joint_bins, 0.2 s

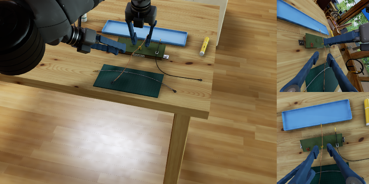R joints -62 141 18 84 126 -33 37, 635 -438 869, 31 -3 -95, -10 -100 0, 30. L joints 60 -12 -88 58 40 -24 -100, 578 -363 861, 42 -78 -46, -49 -62 61, 30. Camera -504 -520 1582, 76 5 -64, 11 -99 5

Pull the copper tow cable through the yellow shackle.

149 114 125 145 118 116 136 62 139 149 129 170 144 94 140 67
